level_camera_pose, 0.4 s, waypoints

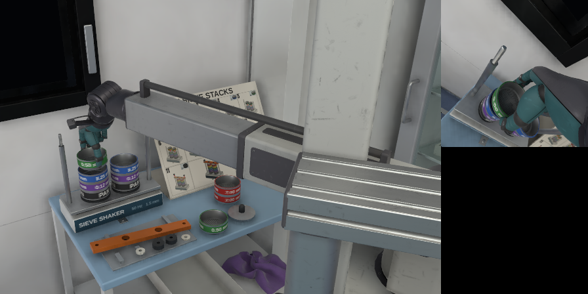R -340 625 1180, 0 100 0, -55 0 83, 75, tips 14 2 122, 24 93 122, 6 89 123, -8 28 65, -17 31 56. Base. Camera 814, 1 45 89, 100 -2 0
R415656545500600500445500583075t500500500i500500500m500500500r500500500l500500500 B500500500

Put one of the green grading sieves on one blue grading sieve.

R414657545500600501445499583059t502522499i499489502m500493499r500500498l501500501
